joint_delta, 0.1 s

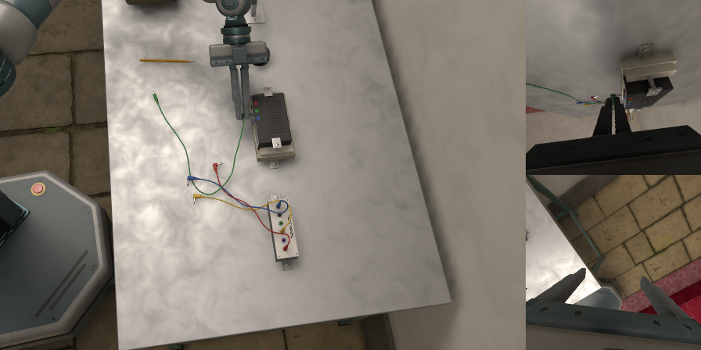R joints 105 17 -90 71 -78 99 -125, 694 -76 213, 0 0 -100, 0 -100 0, 128. L joints 105 103 -114 101 134 -54 -71, 478 550 64, 51 -60 -61, 76 65 0, 7. Torso joints 591. Camera 748 30 1179, -12 35 -93, 85 53 8

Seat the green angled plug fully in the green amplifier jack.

L501493499489505498496493
